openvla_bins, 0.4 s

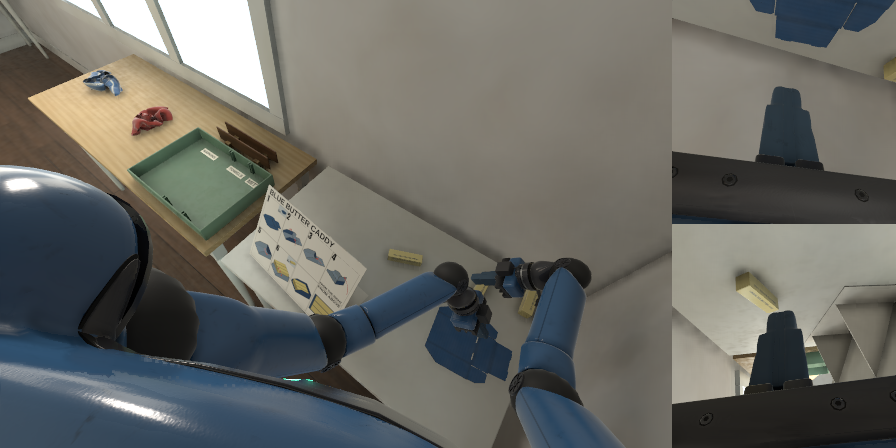R 404 157 854, -54 20 82, -50 71 -50, 0. L 373 278 769, 53 70 47, 50 -71 49, 0. Base. Camera 980, 0 -57 -82

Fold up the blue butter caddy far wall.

128 135 137 128 128 128 1 128 135 138 128 128 128 1 128 128 128
